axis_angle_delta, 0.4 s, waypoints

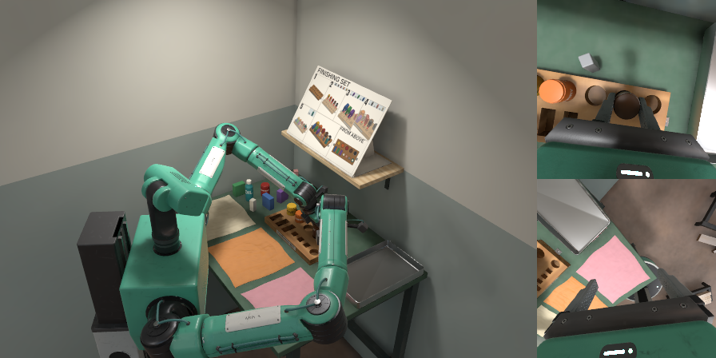R 534 68 266, 0 0 -100, 0 -100 0, 110. L 564 483 73, 33 19 -92, 50 -87 0, 41. Base. Camera 299 -1094 1321, 3 84 -54, 100 -5 -1

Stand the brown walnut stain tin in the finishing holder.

right position: 0.0 0.0 0.0; rotation: 0.59 -0.77 0.24 0.1
left position: 0.0 0.0 -0.4; rotation: 0.02 0.27 0.96 0.7; gripper: 3.5
base: 0.0 0.0 0.0
